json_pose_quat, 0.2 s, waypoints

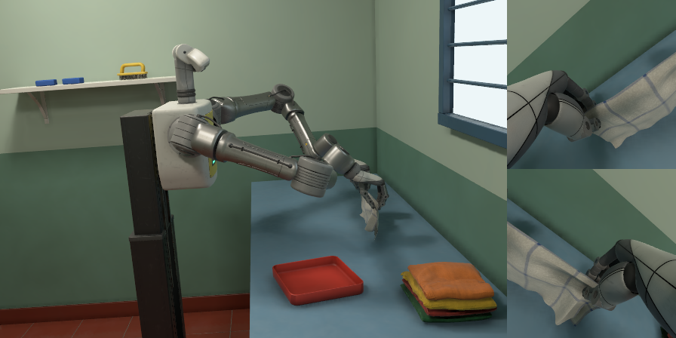R 696 0 931, 13 1 -99, 99 5 13, 0, tips 18 46 133, 25 61 135, 6 61 134, -11 56 132. L 694 213 930, 13 0 -99, -99 2 -13, 0, tips 18 -45 133, 25 -60 135, 6 -61 135, -11 -56 131. Base. Camera 312 -1725 1482, -2 98 -22, 100 1 -7
{"right": {"position": [0.696, 0.000, 0.931], "rotation": [0.044, 0.687, 0.724, 0.049], "gripper": 0.000, "thumb": [0.018, 0.046, 0.133], "index": [0.025, 0.061, 0.135], "middle": [0.006, 0.061, 0.134], "ring": [-0.011, 0.056, 0.132]}, "left": {"position": [0.694, 0.213, 0.930], "rotation": [0.047, -0.700, 0.711, -0.048], "gripper": 0.000, "thumb": [0.018, -0.045, 0.133], "index": [0.025, -0.060, 0.135], "middle": [0.006, -0.061, 0.135], "ring": [-0.011, -0.056, 0.131]}, "base": [0.000, 0.000, 0.000]}

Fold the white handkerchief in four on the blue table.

{"right": {"position": [0.697, -0.003, 0.945], "rotation": [0.053, 0.686, 0.723, 0.058], "thumb": [0.018, 0.051, 0.131], "index": [0.023, 0.056, 0.133], "middle": [0.006, 0.059, 0.134]}, "left": {"position": [0.695, 0.215, 0.944], "rotation": [0.056, -0.699, 0.710, -0.056], "thumb": [0.018, -0.052, 0.131], "index": [0.024, -0.056, 0.133], "middle": [0.006, -0.058, 0.134], "ring": [-0.011, -0.057, 0.131]}}
